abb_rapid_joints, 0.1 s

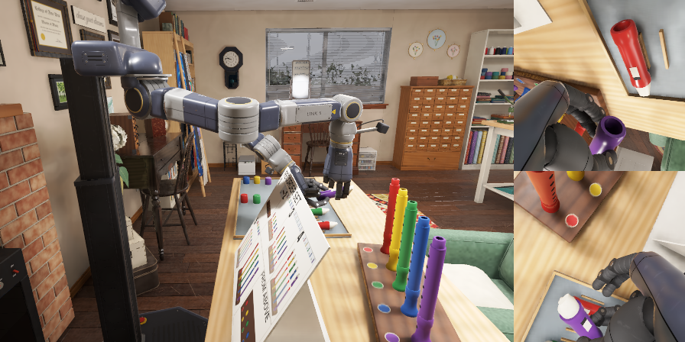R joints 45 83 -82 50 85 -91 122, 609 -347 188, 28 61 -74, -35 -66 -67, 56, tips 15 11 124, 24 82 125, 7 82 125, -10 40 66, -21 39 60. L joints -29 69 -83 39 34 -37 -76, 590 -284 135, 95 -18 -24, 30 61 73, 22, tips 16 -28 124, 24 -66 125, 6 -65 125, -10 -43 56, -22 -42 51. Torso joints 675. Base. Camera 128 -1125 496, 26 92 -29, 96 -27 -1
T_ROB_R: MoveAbsJ [44.8,83.4,-82.2,50.3,84.9,-90.7,121.6], vmax, fine, tool0;
T_ROB_R: g_MoveTo 55.8;
T_ROB_R: Set_thumb [15.0,11.1,124.4];
T_ROB_R: Set_index [23.7,81.9,125.4];
T_ROB_R: Set_middle [6.6,81.9,125.1];
T_ROB_R: Set_ring [-10.1,40.1,65.9];
T_ROB_R: Set_little [-21.5,38.7,59.8];
T_ROB_L: MoveAbsJ [-28.6,69.0,-83.0,39.4,34.5,-36.6,-75.5], vmax, fine, tool0;
T_ROB_L: g_MoveTo 21.8;
T_ROB_L: Set_thumb [15.6,-28.3,124.2];
T_ROB_L: Set_index [23.8,-65.7,125.3];
T_ROB_L: Set_middle [5.6,-64.6,124.9];
T_ROB_L: Set_ring [-10.3,-42.7,55.6];
T_ROB_L: Set_little [-22.0,-42.1,50.6];
Set_torso [675.4];
Set_base [0.0,0.0,0.0];

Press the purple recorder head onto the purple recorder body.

T_ROB_R: MoveAbsJ [44.8,83.2,-82.4,51.1,84.4,-90.2,122.6], vmax, fine, tool0;
T_ROB_R: g_MoveTo 53.2;
T_ROB_R: Set_thumb [15.1,13.7,124.4];
T_ROB_R: Set_index [23.7,79.5,125.4];
T_ROB_R: Set_middle [6.6,79.4,125.1];
T_ROB_R: Set_ring [-10.1,40.6,65.7];
T_ROB_R: Set_little [-21.2,38.7,59.8];
T_ROB_L: g_MoveTo 6.3;
T_ROB_L: Set_thumb [15.8,-43.7,120.0];
T_ROB_L: Set_index [23.1,-59.7,123.9];
T_ROB_L: Set_middle [5.4,-55.6,121.0];
T_ROB_L: Set_ring [-10.4,-43.0,55.2];
T_ROB_L: Set_little [-21.6,-42.1,50.7];
